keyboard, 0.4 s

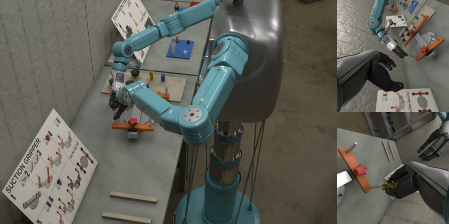R -213 1139 1464, -34 94 -4, 13 0 -99, 12, tips 15 33 124, 24 61 125, 6 61 125. L -188 1045 1302, -42 91 5, 19 15 -97, 52, tips 16 -13 125, 24 -80 125, 6 -80 125. Base. Camera 2167, 1 63 78, 100 -1 0

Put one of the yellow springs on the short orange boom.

R> d1 f9 k4 x12 thumb 0 -2 0
